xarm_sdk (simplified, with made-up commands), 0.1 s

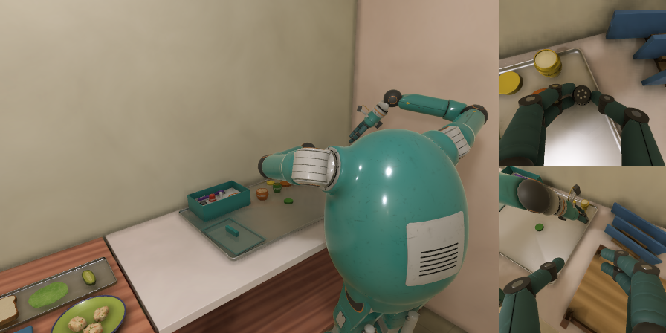R 476 -192 255, 41 49 -77, 76 -65 0, 53, tips 0 -36 145, 12 34 147, -12 35 147. L 656 8 40, 64 -5 -77, -6 -100 1, 21, tips 0 19 144, 12 -18 146, -12 -19 146. Base. Camera -783 638 689, 90 -24 -35, -28 -96 -6
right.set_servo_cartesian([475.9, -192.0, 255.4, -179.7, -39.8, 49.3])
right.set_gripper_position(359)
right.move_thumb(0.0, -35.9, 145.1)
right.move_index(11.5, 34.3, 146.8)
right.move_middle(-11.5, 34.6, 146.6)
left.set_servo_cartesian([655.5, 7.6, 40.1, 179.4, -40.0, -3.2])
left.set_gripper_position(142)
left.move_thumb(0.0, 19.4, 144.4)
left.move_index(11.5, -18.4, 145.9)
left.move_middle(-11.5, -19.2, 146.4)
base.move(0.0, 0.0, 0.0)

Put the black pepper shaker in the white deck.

right.set_servo_cartesian([476.0, -191.7, 255.3, -179.9, -39.8, 49.5])
right.move_thumb(0.0, -35.3, 145.0)
right.move_index(11.5, 34.0, 146.4)
right.move_middle(-11.5, 34.0, 146.5)
left.set_servo_cartesian([655.7, 7.7, 40.3, 179.4, -40.0, -3.2])
left.set_gripper_position(43)
left.move_thumb(0.0, 12.6, 142.6)
left.move_index(11.5, -12.7, 144.1)
left.move_middle(-11.5, -12.3, 144.4)
